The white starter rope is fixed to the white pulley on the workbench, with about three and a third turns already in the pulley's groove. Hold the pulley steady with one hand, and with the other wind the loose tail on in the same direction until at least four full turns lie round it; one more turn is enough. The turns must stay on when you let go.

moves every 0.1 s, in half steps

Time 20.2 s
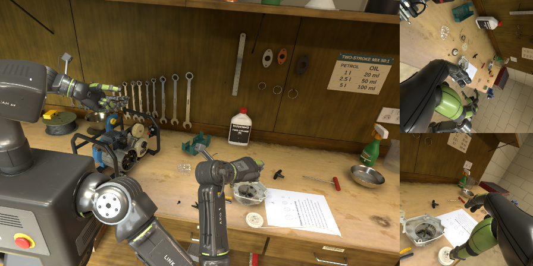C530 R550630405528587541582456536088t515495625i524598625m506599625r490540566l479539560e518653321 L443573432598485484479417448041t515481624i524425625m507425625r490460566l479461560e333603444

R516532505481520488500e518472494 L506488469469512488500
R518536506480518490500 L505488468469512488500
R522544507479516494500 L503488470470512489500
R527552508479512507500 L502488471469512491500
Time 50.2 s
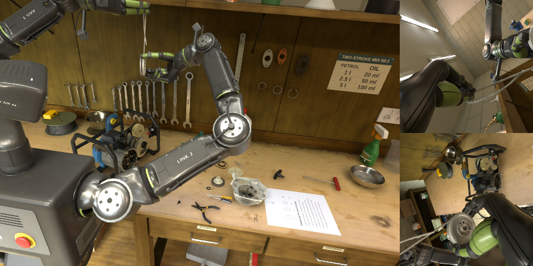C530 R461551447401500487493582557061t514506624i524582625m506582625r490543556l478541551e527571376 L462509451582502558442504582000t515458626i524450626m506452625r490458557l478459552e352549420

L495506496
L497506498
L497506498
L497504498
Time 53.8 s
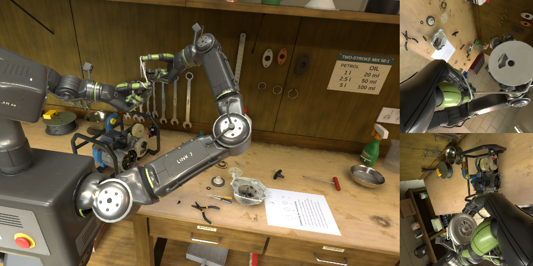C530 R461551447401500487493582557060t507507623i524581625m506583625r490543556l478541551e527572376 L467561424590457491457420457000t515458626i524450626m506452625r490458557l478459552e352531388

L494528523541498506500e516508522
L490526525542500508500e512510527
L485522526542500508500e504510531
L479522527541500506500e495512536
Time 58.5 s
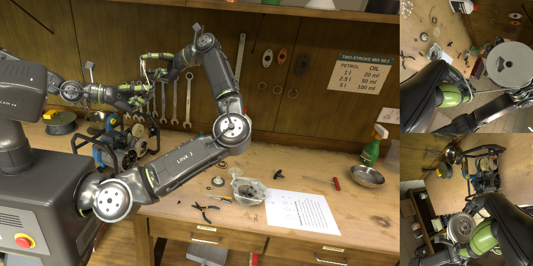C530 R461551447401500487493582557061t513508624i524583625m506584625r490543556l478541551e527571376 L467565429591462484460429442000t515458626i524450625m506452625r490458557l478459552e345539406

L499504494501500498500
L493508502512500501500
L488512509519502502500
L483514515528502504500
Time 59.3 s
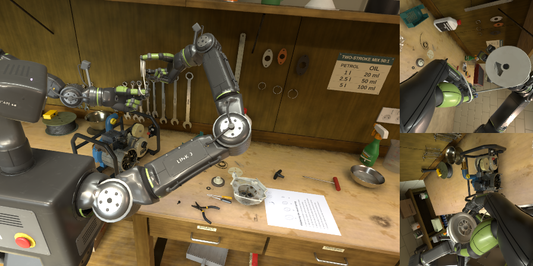C530 R461551447401500487493582557061t511508624i524583625m506584625r490543556l478541551e527572376 L462570435592474472463452421000t515458626i524450625m506452625r490458557l478459552e343541409

L483506525535500504500
L486504525535500504500
L489502524533500503500
L491500521530500503500
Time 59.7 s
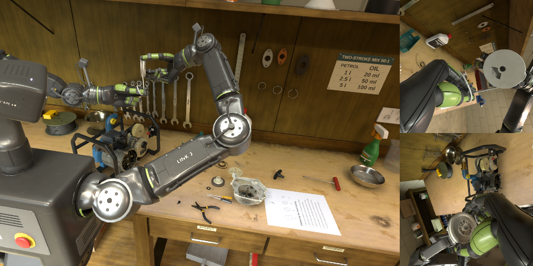C530 R461551447401500487493582557061t511508624i524583625m506585625r490543556l478541551e527572376 L460572440593485466464473411000t515458626i524450626m506453625r490458557l478459552e342542411

L494498518528498504500e499510514
L496498512522498502500e499510514
L495498509514500501500e501506508
hold
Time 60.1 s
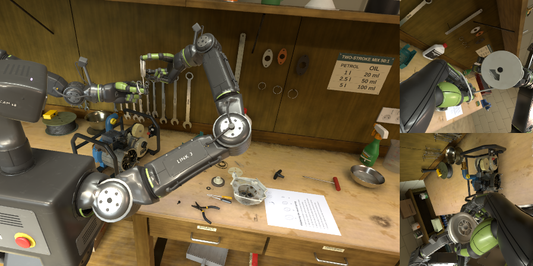C530 R461551447401500487493582557061t511508624i524583625m506585625r490543556l478541551e527572376 L460571443593492465464485408000t515458626i524450626m506453625r490458557l478459552e341544413

L497500500
hold
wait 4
L500500487488500499500
L502498474477500497500
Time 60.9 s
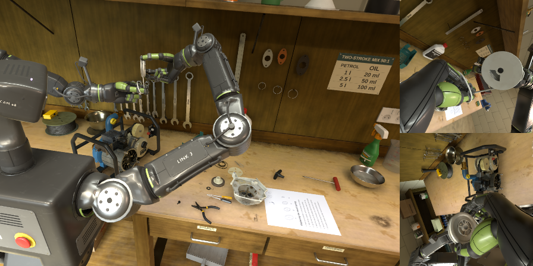C530 R461551447401500487493582557061t511508624i524583625m506585625r490543556l478541551e527572376 L460571442593490465464483408000t515458626i524450626m506453625r490458557l478459552e341544413

L506496467465500496500
L508494463455500496500
L511490460448500495500
L512486459445500493500
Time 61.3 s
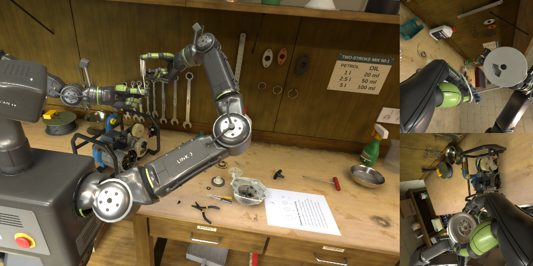C530 R461551447401500487493582557061t513508624i524583625m506584625r490543556l478541551e527571376 L462570435593476471463455418000t515458626i524450626m506452625r490458557l478459552e342542410

L514482455443500491500
L514476455442500493500
L514470455439500493500
L513464457439500493500
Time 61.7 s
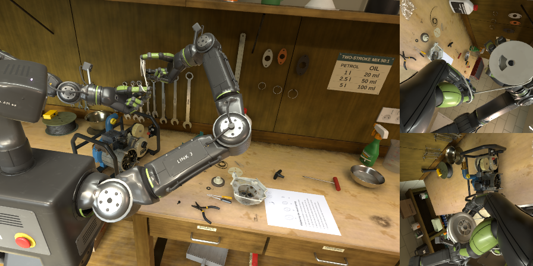C530 R461551447401500487493582557061t514508624i524583625m506584625r490543556l478541551e527571376 L466565427591461486460426446000t515458626i524450625m506452625r490458557l478459552e343540407

L511458460441500492500
L507452462442500493500
L503450470445500493500
L504450475448500492500
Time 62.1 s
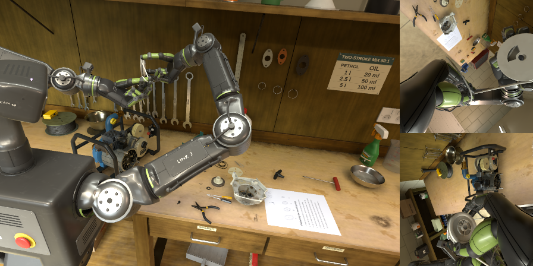C530 R461551447401500487493582557061t513508624i524583625m506584625r490543556l478541551e527571376 L468554420588453506455412483000t515458626i524450625m506452625r490458557l478459552e342537402

L504454482455500493500
L501456486461502495500
L499466492472502496500
L498476493482500496500
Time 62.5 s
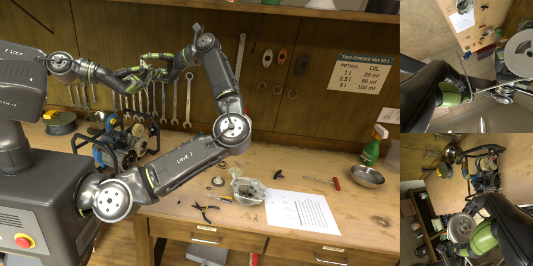C530 R461551447401500487493582557061t513507624i524583625m506584625r490543556l478541551e527571376 L469546418587453519451413508000t515458626i524450625m506452625r490458557l478459552e342536399

L499486494491500498500
L498496496
L497508498509500502500
L496518499520500503500
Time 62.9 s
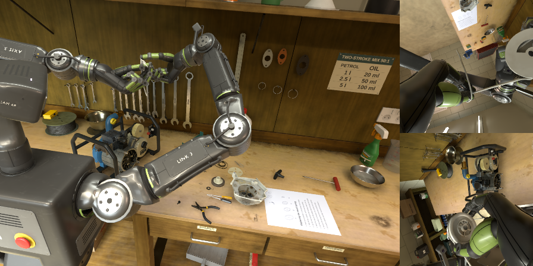C530 R461551447401500487493582557061t512507624i524582625m506584625r490543556l478541551e527571376 L469545418586454521451414513000t515458626i524450625m506452625r490458557l478459552e342536399

L494530501530500503500
L494538505536500503500
L493542509542500505500
L492544514546500506500
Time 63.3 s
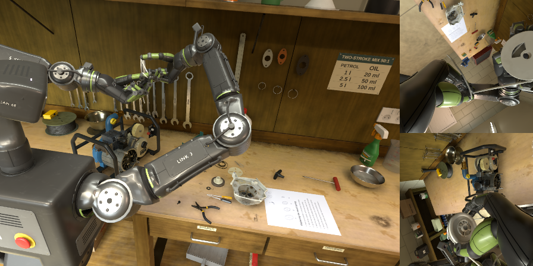C530 R461551447401500487493582557061t512507624i524582625m506584625r490543556l478541551e527571376 L469553419588453508454412488000t515458626i524450625m506452625r490458557l478459552e342537402

L491544521549500505500
L490542525551500507500
L491536528552500508500
L488532531552500508500
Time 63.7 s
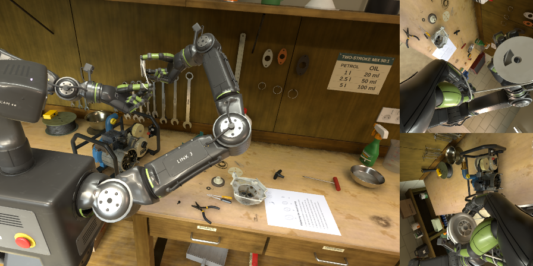C530 R461551447401500487493582557061t512507624i524582625m506584625r490543556l478541551e527571376 L467563424590458490458421455000t515458626i524450625m506452625r490458557l478459552e344539406

L487528533551500507500
L485524536552500505500
L479520537552500505500
L475514536551500507500
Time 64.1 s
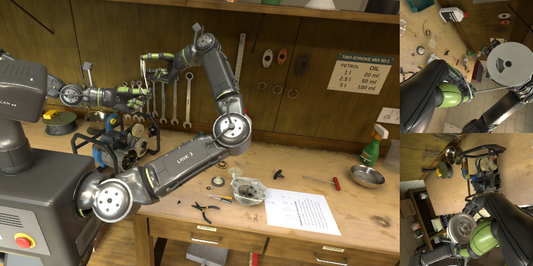C530 R461551447401500487493582557061t512507624i524582625m506584625r490543556l478541551e527571376 L465569432592469475461443427000t515458626i524450626m506452625r490458557l478459552e343541410

L474508533551498507500
L477504533549498505500
L485502529542500505500
L492500527538500504500
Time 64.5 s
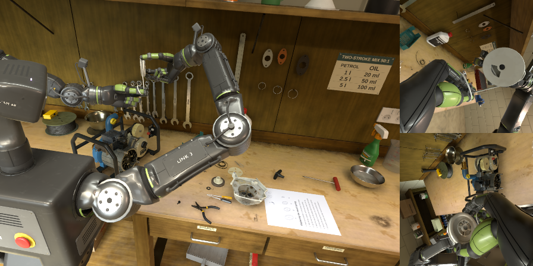C530 R461551447401500487493582557061t512507624i524582625m506584625r490543556l478541551e527571376 L460571439593484467464471411000t515458626i524450626m506452625r490458557l478459552e341543412

L494498521530500503500
L496498512520500503500
L496498505
hold
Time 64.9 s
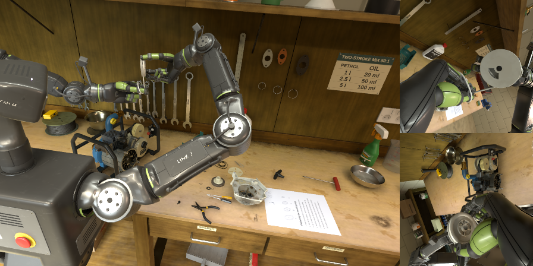C530 R461551447401500487493582557061t512507624i524582625m506584625r490543556l478541551e527572376 L460571442593492465464485408000t515458626i524450626m506453625r490458557l478459552e341544413

hold
Rt504520499
Rt504517499i499490499m500489498
Rt504515500i499491500m500490499
Rt503514500i499492500
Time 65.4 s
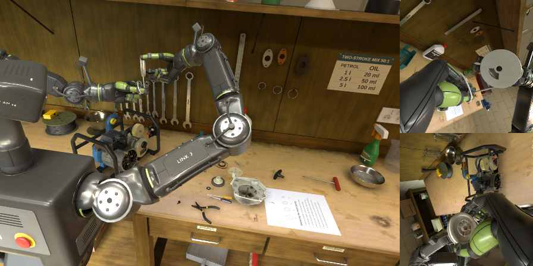C530 R461551447401500487493582557061t512507624i524582625m506584625r490543556l478541551e527572376 L460571442593492465464485408000t515458626i524450626m506453625r490458557l478459552e341544412

Rt503513500m500491499
Rt503512500
Ri499493499
Rm500491499
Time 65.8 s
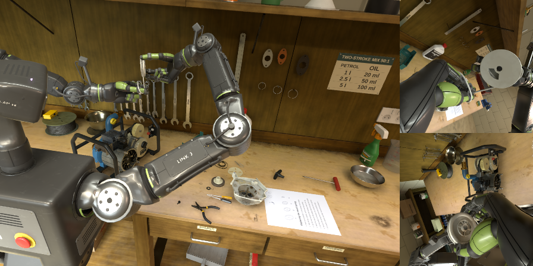C530 R461551447401500487493582557062t512507624i524583625m506584626r490543556l478541551e527571376 L460571442593492465464485408000t515458626i524450626m506453625r490458557l478459552e341544412

Rt503511500
Rm500492499 L497500498
L497502498
L498504496
L498506496
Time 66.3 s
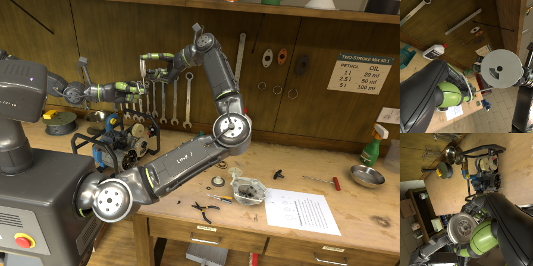C530 R461551447401500487493582557062t512507624i524583625m506584626r490543556l478541551e527571376 L460571442593492465464486408000t515458626i524450626m506453625r490458557l478459552e342544413

L498506496
hold
L497504498
L497504498500500500500e508496496
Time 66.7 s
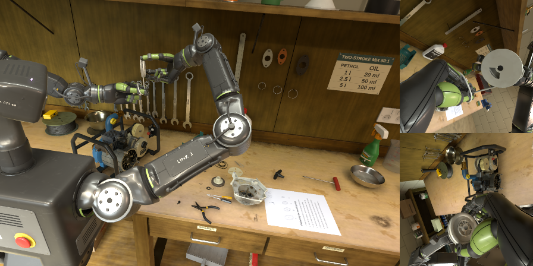C530 R461551447401500487493582557062t511507624i524583625m506584626r490543556l478541551e527572376 L460572442593492465464486408000t515458626i524450626m506453625r490458557l478459552e342544413

Le508496496
L498502496
hold
hold
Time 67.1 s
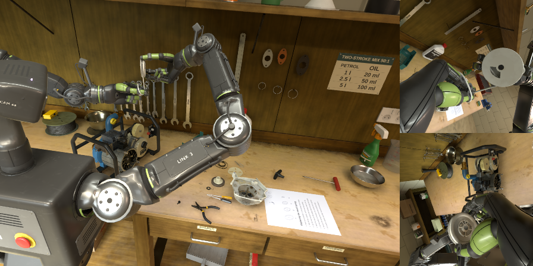C530 R461551447401500487493582557062t511507624i524583625m506585626r490543556l478541551e527572376 L460572442593492465464486408000t515458626i524450626m506453625r490458557l478459552e343543412

hold
hold
hold
hold
hold
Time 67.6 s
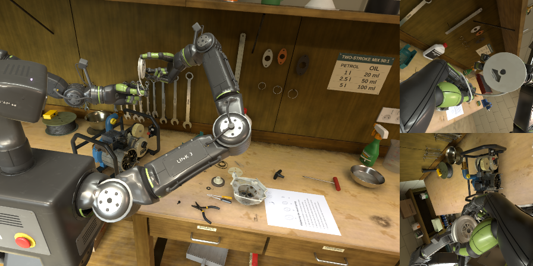C530 R461551447401500487493582557058t514508624i524578625m506584626r490543556l478541551e527571376 L460573442593492465464486408000t515458626i524450626m506453625r490458557l478459552e343543412

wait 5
Li498506498
Lt500496499i500499500m500496500r500500502l500500502
Lt500510499i500490501m501485500r500501504l501501505
Lt500514499i500481501m500480501r500502507l500501504
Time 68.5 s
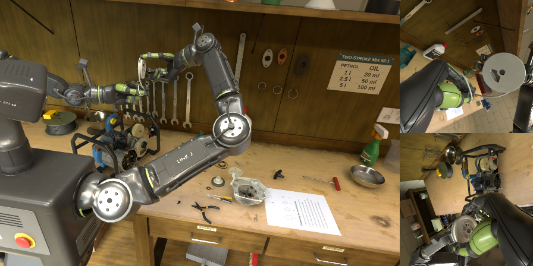C530 R461551447401500487493582557058t514508624i524578625m506584626r490543556l478541551e527571376 L460573442593492465464486408000t515459626i524449626m506447625r490458559l479459554e343543412

Lt501519498i501480499m500482500r500501506
Lt500513499i499487498r500501504l500500502
Lt500506500r500500502
Lm500499500l500500502
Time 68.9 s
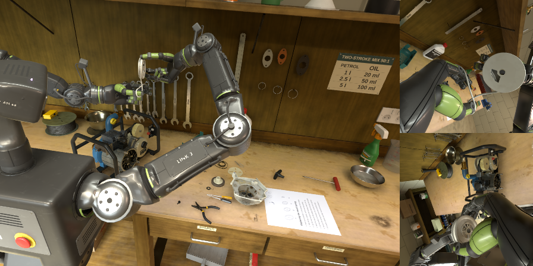C530 R461551447401500487493582557058t515508624i524578625m506584626r490543556l478541551e527571376 L460573442593492465464486408032t515477624i524430625m506430625r490460565l478460557e343543412

hold
hold
hold
L492498497502500504500
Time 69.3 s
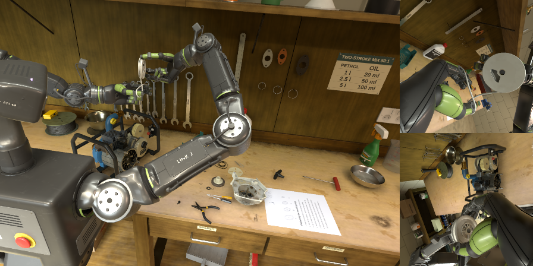C530 R461551447401500487493582557058t515508624i524578625m506584626r490543556l478541551e527571376 L460573442593493465464485408032t515476625i523430626m506430625r490460566l478460559e343543412

L487496497504500511500l501501501
L482494496506500515500
L479494494508500519500
L475492493510500526500
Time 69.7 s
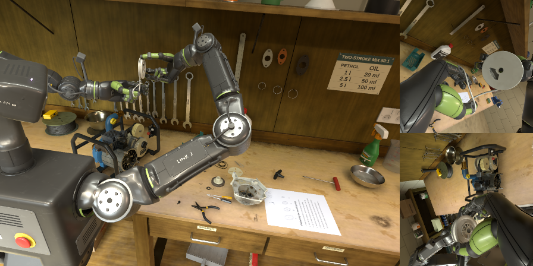C530 R461551447401500487493582557058t515508624i524578625m506584626r490543556l478541551e527571376 L457573442594507465466485407032t515476625i523430626m506430625r490460566l479461559e338542409

L471492492511500531500
L466492491511500531500
L465490493513500533500
L464490495514500531500
